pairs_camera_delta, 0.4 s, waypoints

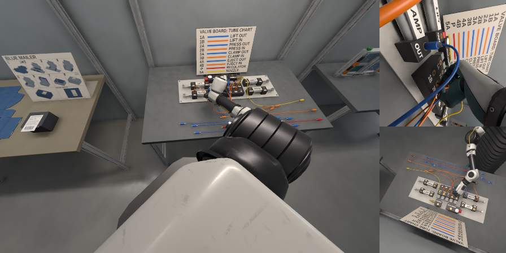R 245 -264 883, 64 21 73, -26 -84 48, 3, tips 17 34 107, 18 57 109, 6 45 63, -10 43 56, -22 42 51. Base. Head -45 60. Camera 695, 0 -50 -87

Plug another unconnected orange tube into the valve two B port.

position x=+0 y=+4 z=+6 rotation rx=-0.1 ry=-0.1 rz=+0.1 grip=-3 thumb thumb_x=+3 thumb_y=+17 thumb_z=-9 index index_x=+4 index_y=-17 index_z=-11 middle middle_x=+0 middle_y=+0 middle_z=+0 ring ring_x=+0 ring_y=-1 ring_z=+0 little little_x=+0 little_y=+0 little_z=+1 | base forward=+0 left=+0 turn_left=+0.0
